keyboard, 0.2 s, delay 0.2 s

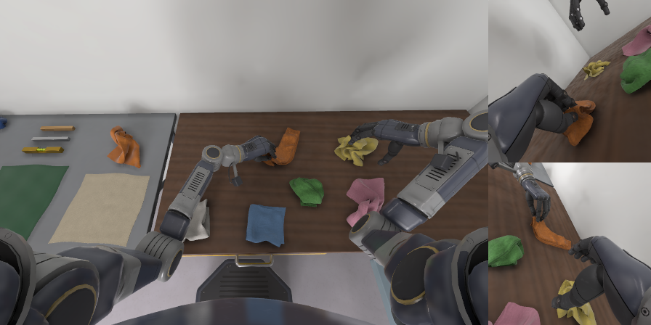R 368 485 350, -11 99 10, -72 -15 68, 85, tips 15 -3 124, 21 97 125, 4 97 125, -13 97 122, -28 96 106. L 104 618 422, 58 78 24, -71 63 -31, 0, tips 14 -37 124, 22 -52 126, 3 -50 127, -13 -47 121, -28 -49 109. Base. Head 0 57. Camera 1469, 0 84 54, 100 0 0

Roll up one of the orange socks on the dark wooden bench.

L> a6 f1 s1 i1 l2
